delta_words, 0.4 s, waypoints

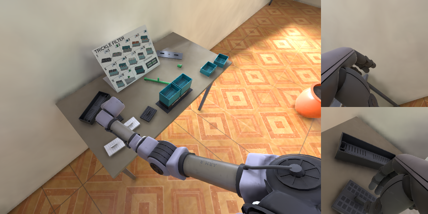R -287 731 411, 0 100 0, -69 0 72, 22, tips 15 28 125, 22 65 125, 5 65 125, -11 40 66, -27 38 59. L -530 507 -125, -36 93 5, 83 34 -45, 96, tips 15 12 123, 26 -105 124, 5 -106 125, -16 -106 122, -40 -102 103. Base. Head -46 57. Camera 1577, 0 84 54, 100 0 0

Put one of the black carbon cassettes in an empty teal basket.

R down 26 close 13t501511497i500496499m500495498r500501498l500500499 L right 0 cw 1 tipright 1 B500499500
